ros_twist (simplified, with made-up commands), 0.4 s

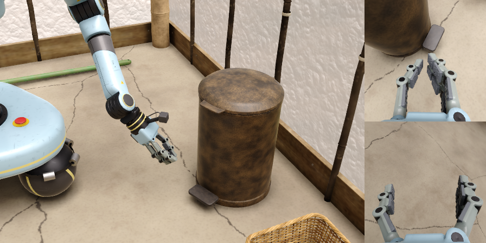R 539 -287 303, 73 37 -57, 62 -70 35, 104. L 276 530 148, 37 55 -75, 72 -68 -14, 9. Camera 1281 121 1009, -76 33 -56, 40 92 0

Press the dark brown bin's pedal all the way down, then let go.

right_twist: {linear: {x: 0.000, y: 0.000, z: 0.000}, angular: {x: 0.00, y: 0.00, z: 0.00}}
right_gripper: {position: 0.104}
left_twist: {linear: {x: 0.123, y: 0.092, z: -0.112}, angular: {x: -0.12, y: 0.35, z: -0.13}}
left_gripper: {position: 0.000}
